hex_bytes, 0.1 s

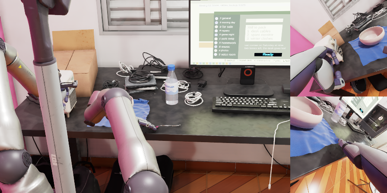R -112 937 1544, 3 100 1, 88 -3 48, 33, tips 61 114 82, 33 159 106, 6 168 113, -22 160 106. L -381 795 1588, 0 99 12, 8 12 -99, 4, tips 17 -32 113, 25 -70 114, 5 -36 98, -11 -30 88. Camera 1675, -2 43 90, 100 5 0

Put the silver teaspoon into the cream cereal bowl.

7F27FE7B0800800800B60800800800800800800800800800800800800801800800800800800F68800800800800800800800800800800800800
